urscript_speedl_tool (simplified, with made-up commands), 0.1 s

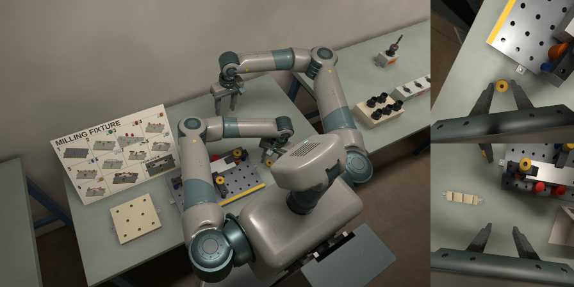R 80 979 819, 0 100 0, -89 0 -46, 60. L 284 1117 640, 0 100 0, -91 0 40, 48. Base. Camera 1136, 3 83 55, 100 -4 0

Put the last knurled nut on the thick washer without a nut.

right: speedl(in_tool([0.000, 0.000, 0.000, 0.00, 0.00, 0.00]), a=5)
right: rq_move(136)
left: speedl(in_tool([-0.004, 0.003, 0.006, 0.00, 0.00, 0.00]), a=5)
left: rq_move(159)
set_base([0.000, 0.000, 0.00])
